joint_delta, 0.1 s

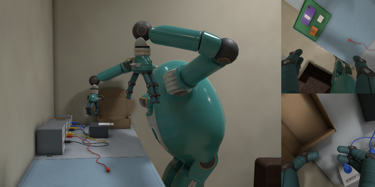R joints 81 104 -86 86 113 -63 -65, 423 -568 848, 4 8 -100, 49 86 9, 41, tips 0 -30 129, 12 29 131, -12 28 131. L joints 97 135 -60 120 -59 100 -46, 265 471 1092, 0 0 -100, 50 -87 0, 126, tips 0 75 145, 12 -74 147, -12 -74 147. Torso joints 429. Base. Camera 452 1601 1224, -16 -98 -10, -99 16 1

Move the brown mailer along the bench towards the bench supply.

R488571499600452510705500t500501500i500500500m500499500 B500500500
